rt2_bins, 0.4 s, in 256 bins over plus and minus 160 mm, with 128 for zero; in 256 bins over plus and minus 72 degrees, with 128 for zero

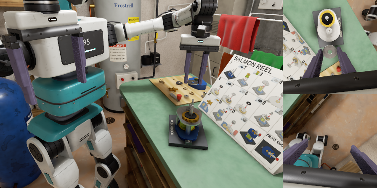R 297 -226 290, 0 0 -100, 0 -100 0, 128. L 501 199 207, -1 0 -100, -92 -40 1, 42. Base. Camera 670 -462 476, -46 76 -45, 85 52 1

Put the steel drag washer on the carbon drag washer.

0 128 128 128 128 128 128 0 152 65 130 128 128 128 198 128 128 128
